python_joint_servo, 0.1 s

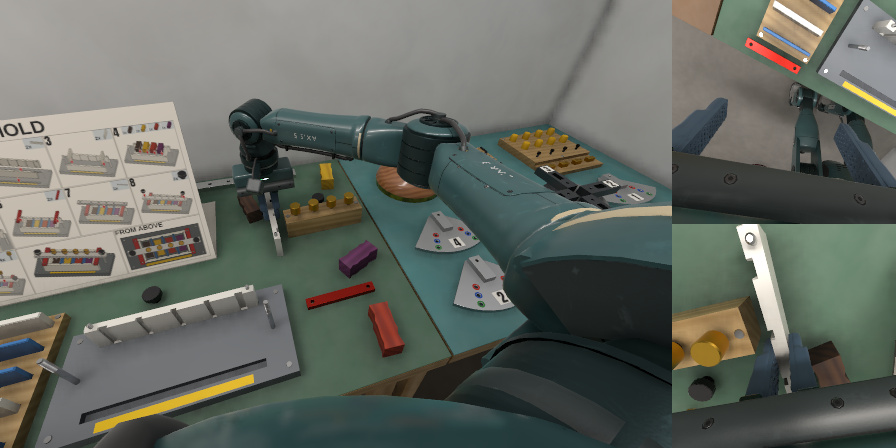R joints 79 26 -82 64 -100 89 52, 581 -180 40, 0 0 -100, 26 97 0, 12. L joints 145 73 -122 124 -66 99 -131, 327 309 241, 0 -1 -100, 0 -100 1, 110. Torso joints 396. Base. Camera 99 -44 468, 61 -39 -69, -53 -85 0
right.servo_j([1.380, 0.456, -1.430, 1.124, -1.746, 1.547, 0.915])
right.gripper.move(0.012)
left.servo_j([2.534, 1.274, -2.132, 2.168, -1.144, 1.729, -2.289])
left.gripper.move(0.110)
torso.move(0.396)
base.move(0.000, 0.000, 0.000)

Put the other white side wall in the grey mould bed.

right.servo_j([1.403, 0.463, -1.421, 1.142, -1.735, 1.576, 0.925])
right.gripper.move(0.000)
left.servo_j([2.535, 1.275, -2.132, 2.169, -1.144, 1.730, -2.289])
